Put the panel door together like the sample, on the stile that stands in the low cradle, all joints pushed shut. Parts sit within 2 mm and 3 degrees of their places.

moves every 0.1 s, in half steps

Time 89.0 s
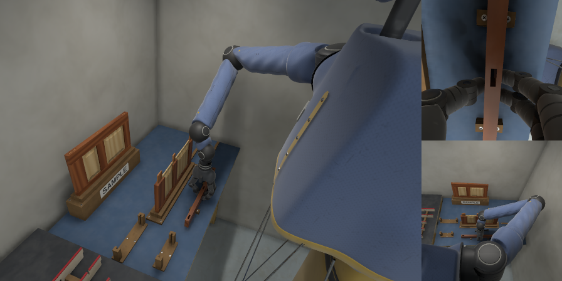C535 R513734467500600500594500466014t500482676i515518678m485518677e542591555

hold
Rt500520491
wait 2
R501486497
R502470499
R501448497499502498500
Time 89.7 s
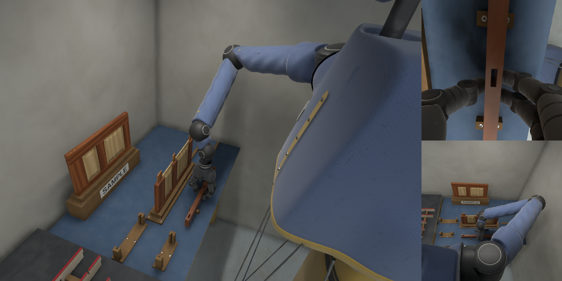C535 R514732467500600500594500466013t500482676i515517677m485518677e543590556

R505428496500508496500
R512408493499524486500e493446509
R522396489499540477500e485438506
R527396487502550471500e482438503
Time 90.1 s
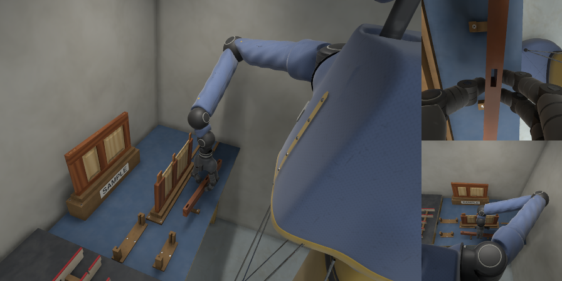C535 R516715466508600498587492451013t500482676i515517677m485518677e541580558

R531400486505550470500
R531408486508550471500
R531412486512550471500e478456494
R529416486517550472500e459432484
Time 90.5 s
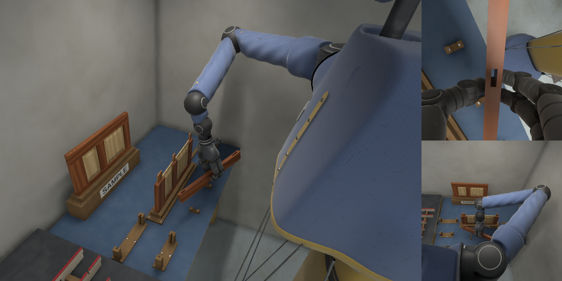C535 R523696464526597496561481423013t500482676i515517677m485518677e537570557

R525420488519548471500e450422477
R521424487524548473500
R520430490526546474500e448420467
R516436492530544477500e438402458
